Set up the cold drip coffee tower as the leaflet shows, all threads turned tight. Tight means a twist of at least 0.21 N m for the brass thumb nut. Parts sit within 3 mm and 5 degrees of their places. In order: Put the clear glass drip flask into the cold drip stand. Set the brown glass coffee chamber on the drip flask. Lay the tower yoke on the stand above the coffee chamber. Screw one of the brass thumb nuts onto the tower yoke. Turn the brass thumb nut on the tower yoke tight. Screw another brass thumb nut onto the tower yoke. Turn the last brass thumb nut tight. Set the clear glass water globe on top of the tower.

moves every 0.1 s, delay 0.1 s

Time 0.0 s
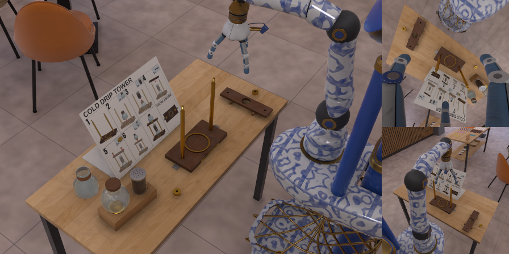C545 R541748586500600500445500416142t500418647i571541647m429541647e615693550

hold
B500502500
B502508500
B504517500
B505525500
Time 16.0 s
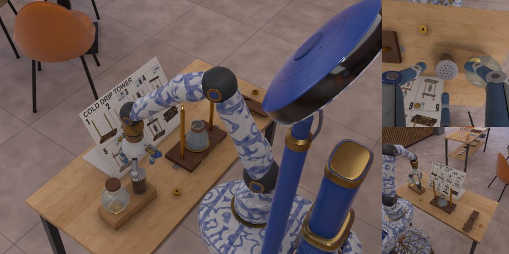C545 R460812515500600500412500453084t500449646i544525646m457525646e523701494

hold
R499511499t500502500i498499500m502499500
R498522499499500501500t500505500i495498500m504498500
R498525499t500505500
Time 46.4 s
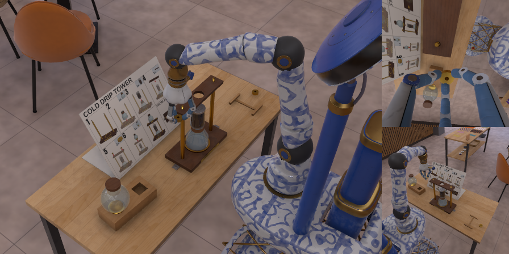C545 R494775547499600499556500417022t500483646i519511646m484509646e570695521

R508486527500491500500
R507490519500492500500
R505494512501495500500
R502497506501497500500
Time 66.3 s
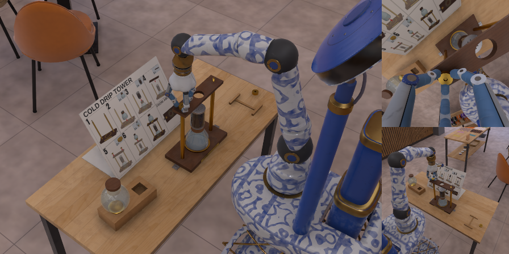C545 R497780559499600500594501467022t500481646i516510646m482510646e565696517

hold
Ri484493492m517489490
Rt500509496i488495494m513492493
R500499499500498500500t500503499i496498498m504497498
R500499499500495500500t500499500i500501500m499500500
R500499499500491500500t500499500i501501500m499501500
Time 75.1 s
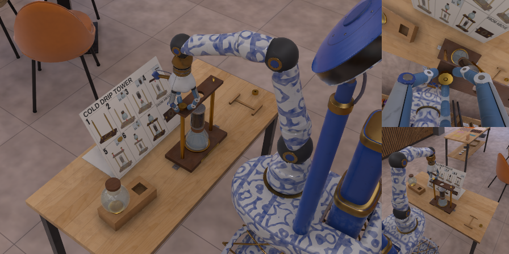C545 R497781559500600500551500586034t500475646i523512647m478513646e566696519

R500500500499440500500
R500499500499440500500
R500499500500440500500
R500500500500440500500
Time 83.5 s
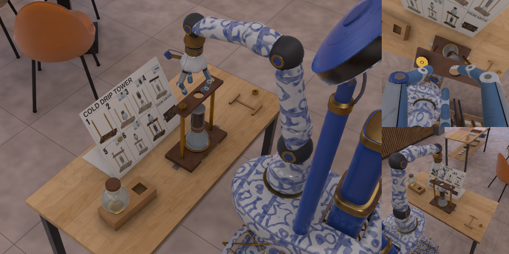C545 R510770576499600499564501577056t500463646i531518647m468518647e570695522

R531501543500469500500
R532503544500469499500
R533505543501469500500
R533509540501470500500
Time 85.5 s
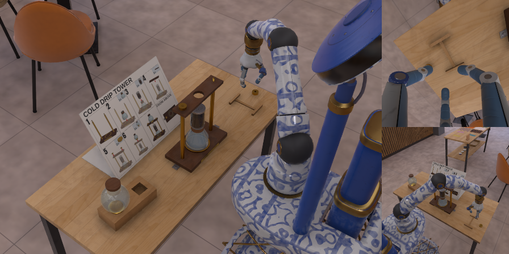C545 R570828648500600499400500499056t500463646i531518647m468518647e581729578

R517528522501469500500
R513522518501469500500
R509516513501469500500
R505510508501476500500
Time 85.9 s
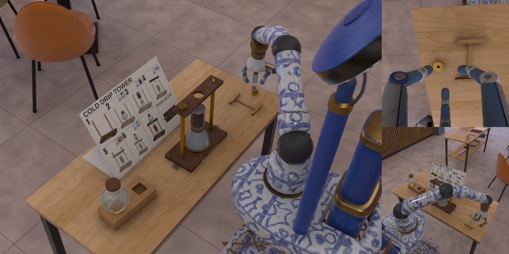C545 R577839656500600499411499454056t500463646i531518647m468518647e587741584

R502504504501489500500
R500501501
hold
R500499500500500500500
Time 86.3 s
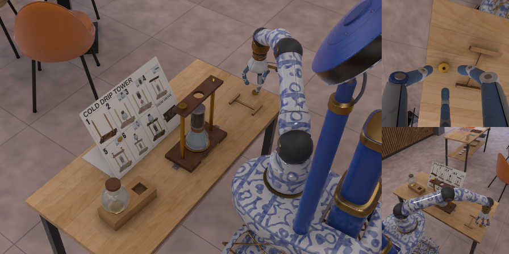C545 R578841658500600500419500441056t500463646i531518647m468518647e588742585

hold
hold
R501509501501500501500t500504500i496498500m504498500
R502518502
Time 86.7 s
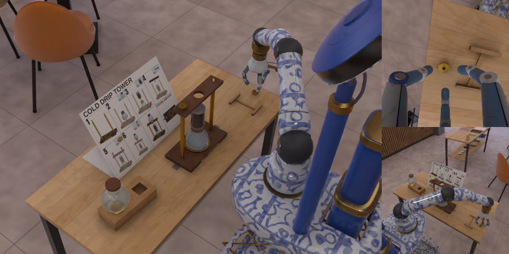C545 R578841658500600500419500441056t500463646i531518647m468518647e588743585

R502521502t500504500i496498500m504498500
R501518501t500504500i496497500m504498500
R501514501t500504500i496497500m504498500
R500509501t500504500i496497500m504497500
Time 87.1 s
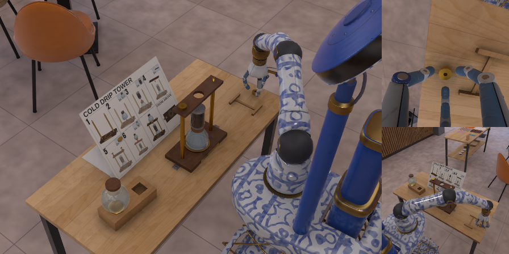C545 R579850658499600500419499441045t500469646i526515647m473516647e589748587

R500504500t500504500i496498500m504497500
Rt500504500i496498500m504497500
Rt500504500i496498500m504498500
Rt500504500i496498500m505498500
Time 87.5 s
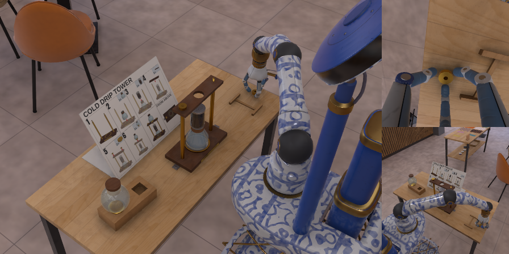C545 R579852658499600501419499441035t500474646i522512647m478513647e588748587

Rt500504500i496498500m505498500
Rt500504500i496498500m504498500
Rt500504500i495497500m504497500
Rt500504500i499500500m505497500
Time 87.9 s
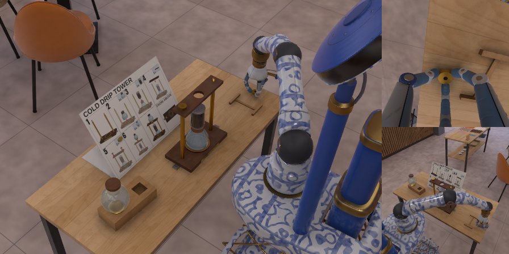C545 R579851658499600501419499441025t500479647i518510647m482510647e588748587

Rt500504499i493496497m507496497
Rt500510495i485492492m514492492
Rt500512494i483490490m516491490
Rt500510495i485491492m514493492
hold
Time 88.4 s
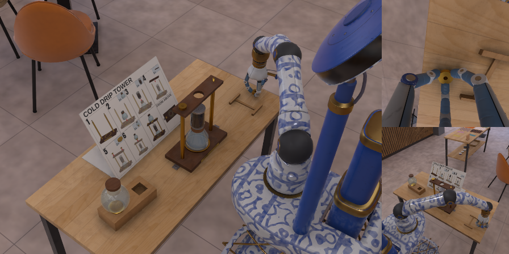C545 R579852658499600501419499441022t500480646i517510646m484509646e588748587

R499497499500499500500m513494493
R498490497500496500500
R495482493500492500500
R490475487500488500500
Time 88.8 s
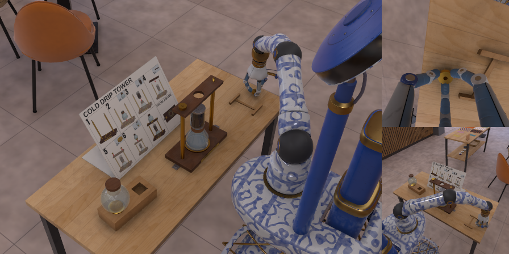C545 R578849658499600501422499438023t500480646i518510646m484509646e589744586

R485469482500487500500
R480464477500486500500t500511495i484492492m514493493
R478461473499486500500t500512494i482490490m516492491
R476459471499486500500t500514494i480489489m518491490
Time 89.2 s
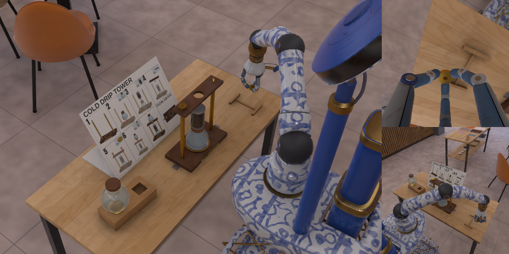C545 R571835649499600502436500423022t500480646i517510646m484509646e587729578

R476458472499486500500t500514493i480488488m519491489
R476458472499486500500
R476458472499486500500
R476458471499486500500
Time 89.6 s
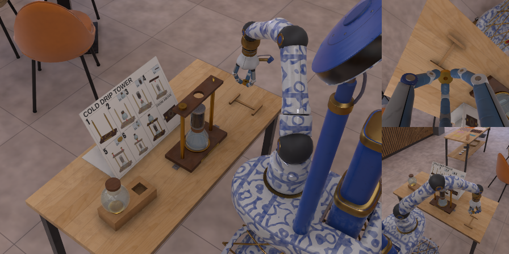C545 R561817638499600502453501412022t500480645i518510646m484509646e585716566

R475459471499486500500
R476459471499486500500
R476458472499486500500
R475458472499486500500
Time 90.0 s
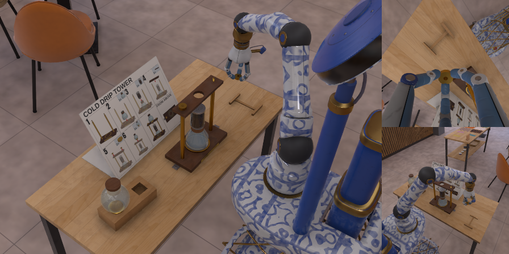C545 R551800625499600502472501404022t500480645i518510646m484509646e583706554

R475458472498486500500
R475459472499486500500
R475460471499486500500
R474464469499485500500
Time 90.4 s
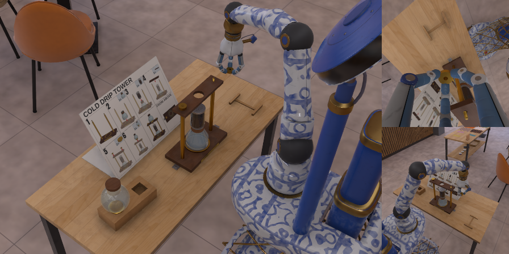C545 R540782614499600502493502400022t500480645i518510646m484509646e582700543

R475471470499485500500
R478480473499486500500
R481487476499487500500
R487492482499487500500
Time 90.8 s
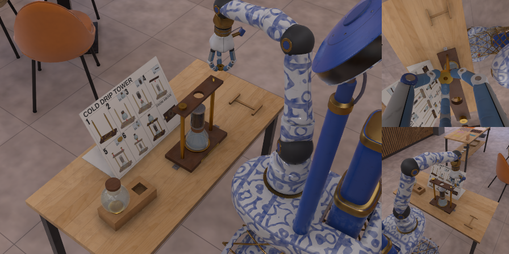C545 R530771601499600501514501401022t500480645i518510646m484509646e580697536

R492495489500489500500i479488488m519492490
R496498494500493500500t500510496i483491491m515495493
Rt500509496i485491492m513496494
Rm513495494
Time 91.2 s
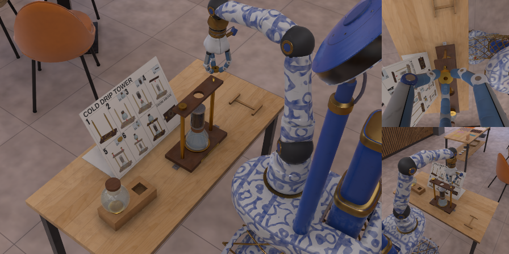C545 R527769597499600501527501404022t500480646i518510646m484509646e580697534

hold
R499499500
hold
R499502500
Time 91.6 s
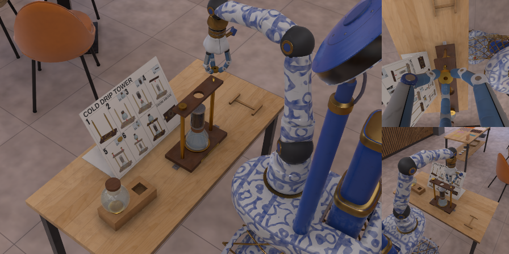C545 R526769597499600501527501404023t500480646i518510646m484510646e580697534

R499508500
R498512500499500500500
R498513500
R499512500
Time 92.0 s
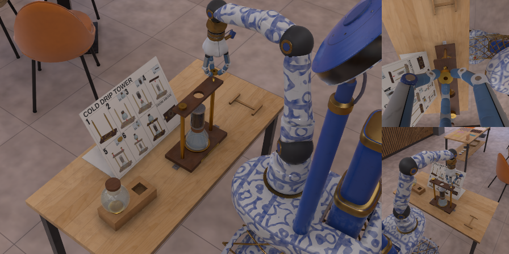C545 R526774597499600500527500404023t500480646i518510646m484510646e579697536

R500509500
R500506500
R500504501
R500503500
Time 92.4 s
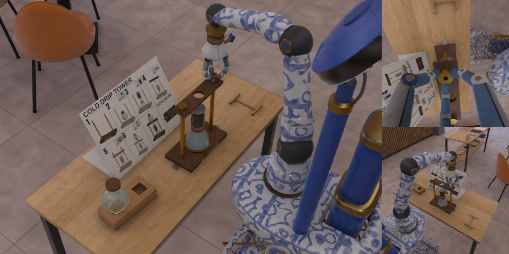C545 R526777597499600500527500404023t500480646i518510646m484510646e579698537

R500503500i484492492
R500503500
Ri483492491m514494493
Ri483491491
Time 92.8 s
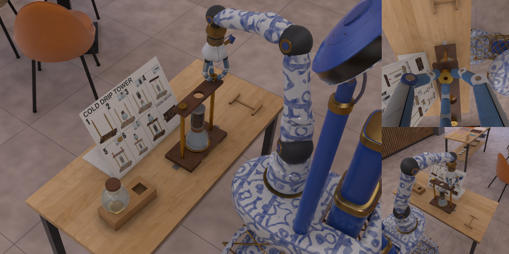C545 R526778597499600500527500404022t500480646i518510646m484510646e579698537

Rt501509496i484492491m513495494
Rt501509496
R499501500
R499502500
R500503500
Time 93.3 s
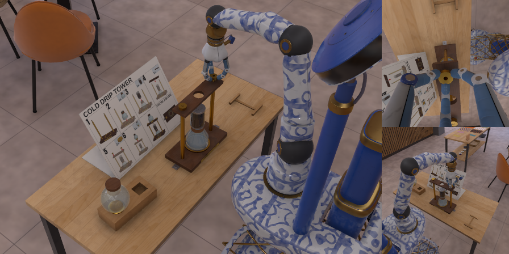C545 R526778597499600500527500404023t500480646i518510646m484510646e579698537

R500503500t501510496i482490491m515494493
R499503500500503500500t501511495i481490490m516493492
R499501500500510500500t501512495i480489489m517492491
R499501500500522500500t501513494i478489488m518491490
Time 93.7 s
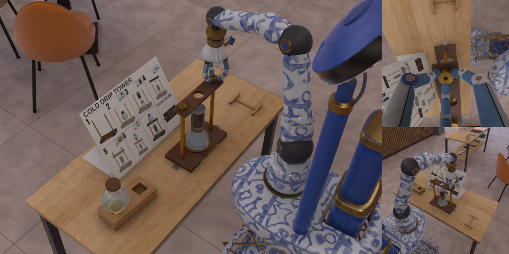C545 R526780597499600500524500403022t500480646i518510646m485510646e579698537

R499501500500540500500t501513494
R499500500500553500500t501513494
R499500501500558500500i478490488
R499500501500559500500
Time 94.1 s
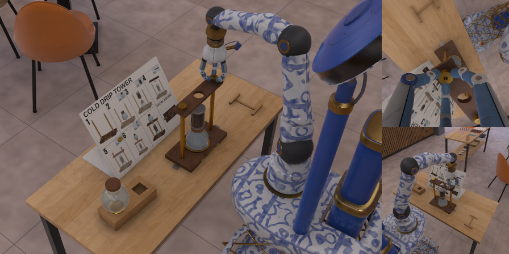C545 R526780597499600500464500407022t500480646i518509646m485509646e577698536

R499500500500559500500
R499500500500559500500
R499500500500559500500
R499500500500559500500
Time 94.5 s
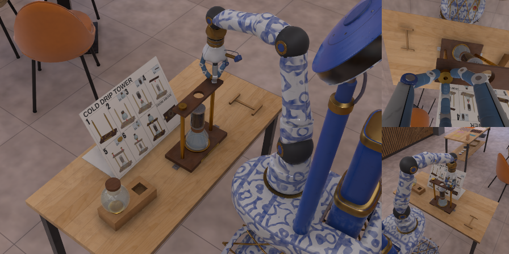C545 R526780597499600500406499467022t500480646i518509646m485509646e575697535

R499500500500559500500
R499500500500560500500t501514494i478490488
R499500500500560500500
R499500500500559501500
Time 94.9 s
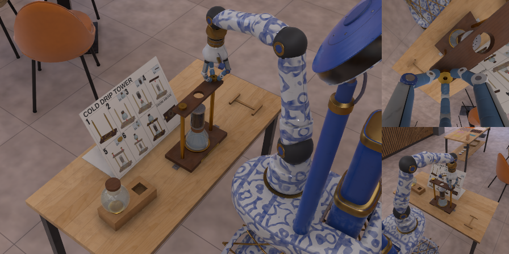C545 R526780597500600500414500551022t500480646i518509646m485508646e574697534

R499500500500559501500t501515493m518493491
R499500500500559500500
R499500500500559500500
R499500500500559500500
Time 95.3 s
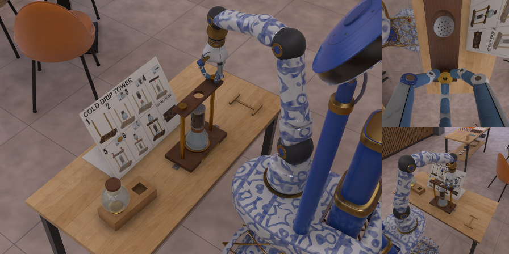C545 R526780597499600500483500599022t500480646i517509646m484509646e573697532

R499500500500559500500
R498500500500559500500
R498500500500559500500
R499500500500560500500
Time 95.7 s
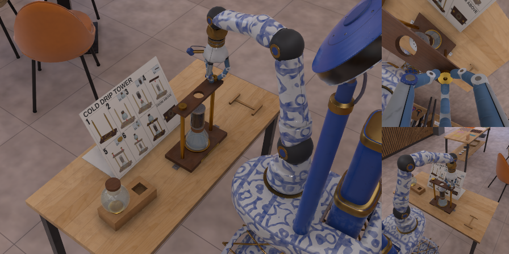C545 R526780597499600500564500577022t500480646i516510646m484509646e571697531

R499500500500560500500t501513494i480488488m520492489
R499500500500559500500
R499500500500559500500e500500500
R499500500500559500500
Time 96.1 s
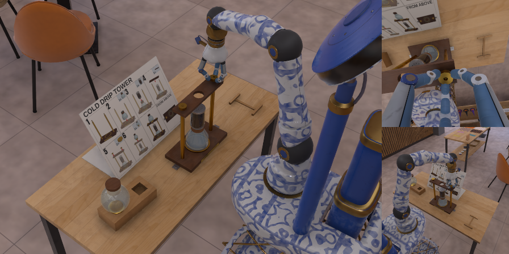C545 R526780597499600500600501500022t500481646i517510646m484510646e570697530

R499500500500559500500
R499500500500549500500
R499500500500527500500
hold
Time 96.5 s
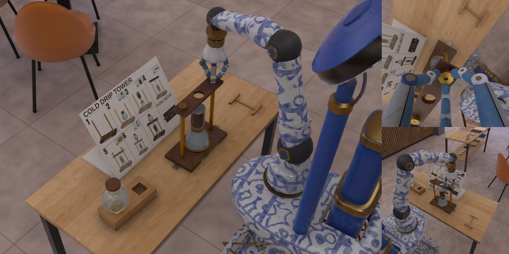C545 R526780597499600500573501431022t500481646i518510646m485510646e570697530

R499500500500501500500
hold
hold
R499500500500498500500t501508497i487493494m511495495
R500499500500495500500t500501499i498499499m502499499
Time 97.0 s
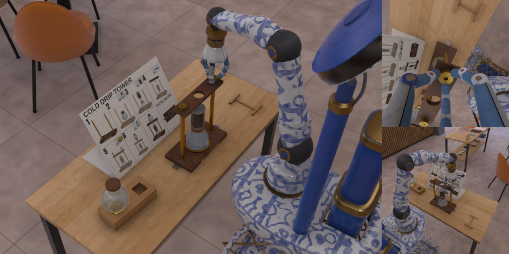C545 R526780597499600500571501429022t500481645i518510646m485510646e570697530

R500499500500491500500t500499500i501500500m499500500
R500500500500485500500t500498500i501500500m499501500
R500500500500467501500t500498500i501500500m499501500
R500499501500449501500t500497500i502500500m499502500
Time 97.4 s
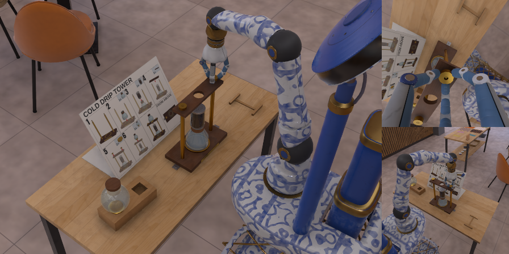C545 R526780597499600500583501444026t500479646i520512647m483510646e570697530

R500499501500441500500t500498500i502500499m498502499
R500500500500440500500
R500500500500440500500
R500499501501439500500
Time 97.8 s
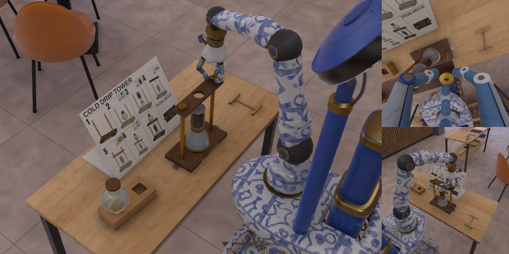C545 R526780597499600500596501526031t500477646i522512646m480512646e571697531

R500499501501439501500m501500500
R500499500500440501500m499501500
R500500500500440500500
R500500501500440500500m499501500
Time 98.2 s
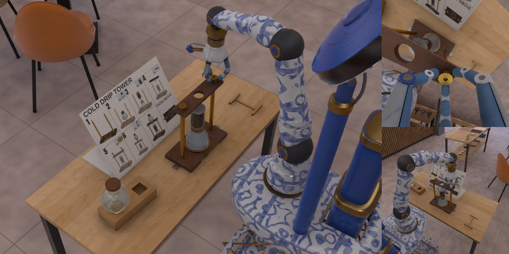C545 R526779597499600500540500592032t500477646i522512646m480513646e572697532

R501500500500440500500t500499501i500500501m499500501
R500499500500439500500t500498501m499500501
R500500500500439500500e506501504
R500500500500440500500
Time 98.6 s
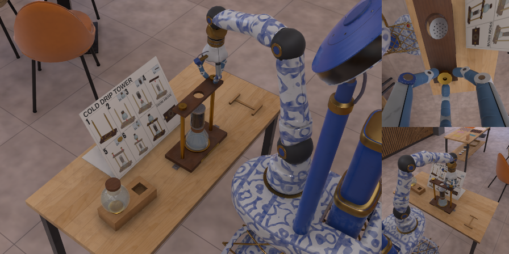C545 R526779597499600500453500588034t500476647i522512647m478513647e574697533

R500500500500440500500t500499500
R499500500500439500500
R500500500500439500500
R501500500500440501500m499500500
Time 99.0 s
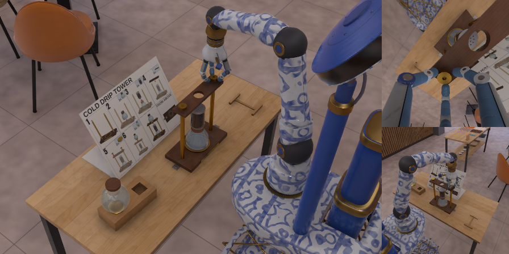C545 R526779597499600500402499518034t500475647i522512647m478513647e575698534

R500500500500440501500
R500500500501440500500
R500500500501440500500
R500499500500439500500
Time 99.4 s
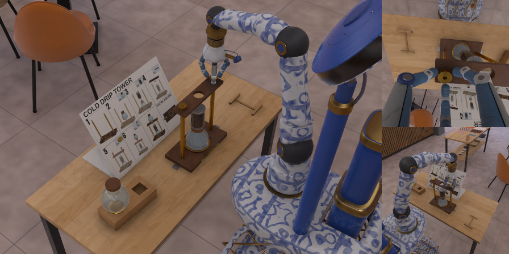C545 R526780597499600500424499435035t500474647i522512647m477513647e577698535

R500500500500439500500
R500500500500440500500e507501506
R500500500500440500500
R501500501500444500500
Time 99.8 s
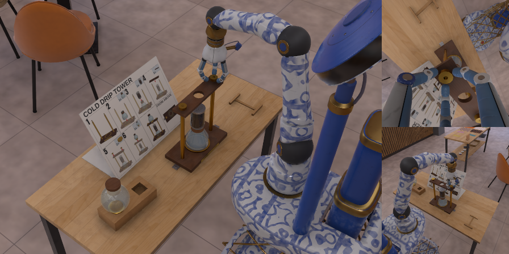C545 R526779597499600500504500400035t500474647i522512647m477513647e579698537

R500500500500464500500
hold
hold
hold
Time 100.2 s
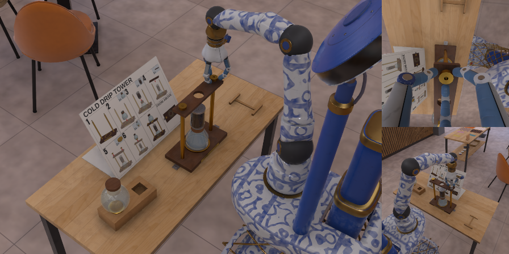C545 R526779597499600500546500411035t500474647i522512647m477513647e580698538

R500500500500502500500t500505500i495498500m505497500
R500500500500504500500
R500500500500506500500t500505500i495497500
R500500500500507500500t500505500i500500499m505497500
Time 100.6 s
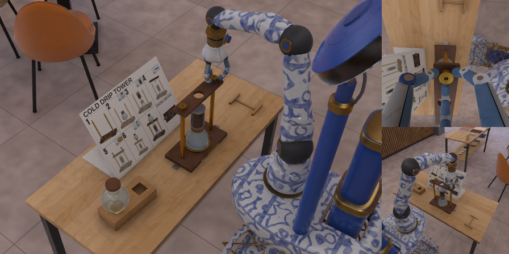C545 R526779597499600500542500409028t500479647i520511647m481511647e579698538

R500500500500510500500t500505500i500500499m505497500
R499500500500516500500t500501500i497499499m502499499
R500500500500533500500t500504497i490495496m507495496
R500500500500550500500t500508496i485492494m510492494
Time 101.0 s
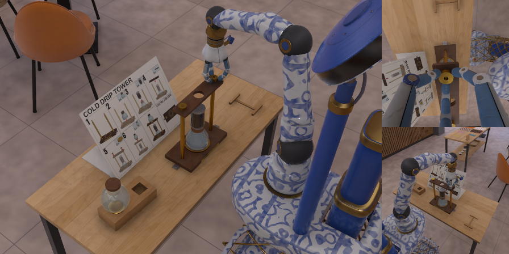C545 R526779597499600500522500402026t500480647i520511647m483511647e579698537

R500499500500558500500t500510495i485492493m512491493
R500499500500560500500t500511495i484492493m513491493
R500499500500560500500t500513494i483492492m514490492
R500499500500560500500i483491492
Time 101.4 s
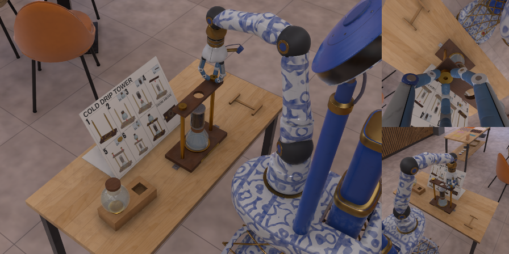C545 R526780597499600500441499419023t500481646i518510646m484510646e577698535

R500499500500560500500
R499499499500560500500
R499499499500560500500
R499499500499560500500
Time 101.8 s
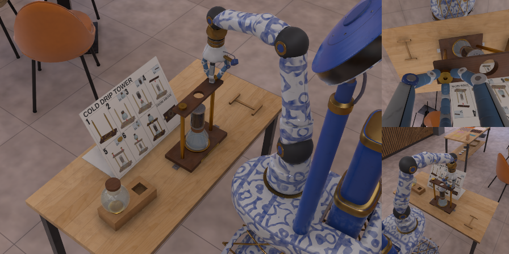C545 R526780597499600500400499495023t500480646i517509646m483510646e575697534

R499499500499560500500
R499499500500560500500
R499499499500560500500i485492492m515490491
R499499499500560500500
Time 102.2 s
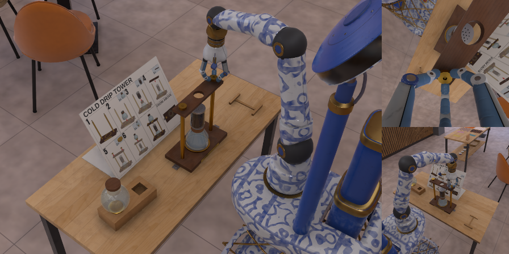C545 R526780597499600500433499574023t500480647i517509646m483509646e574697533

R499499500500560500500
R499498500500560500500i487490492
R499498500499560500500
R498499500499560500500
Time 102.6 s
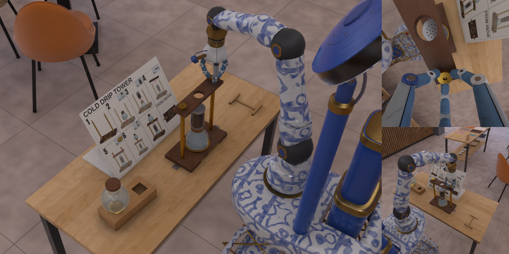C545 R526780597499600500516500599023t500480646i516510646m483509646e572697532

R498499499500560500500
R498498499500560500500
R498498500500560500500
R498499500500560500500
